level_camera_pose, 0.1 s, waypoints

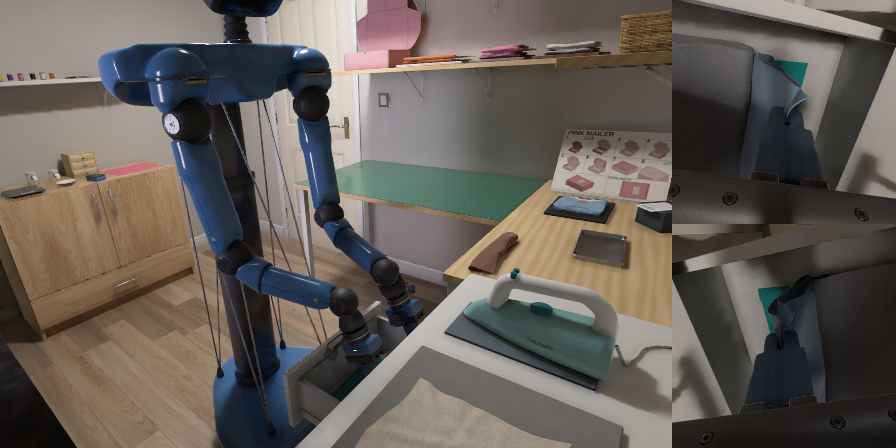R 63 730 775, 33 88 -33, -67 47 58, 3. L 193 729 927, 38 88 -28, 67 -47 -57, 3. Base. Camera 1380, -2 36 93, 100 6 0
R516682444533588467433547558003 L548682482538588472567453443003 B500500500

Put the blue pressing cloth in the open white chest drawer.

R511688447531590469431543558000 L544688485536590475568457441000 B500499499
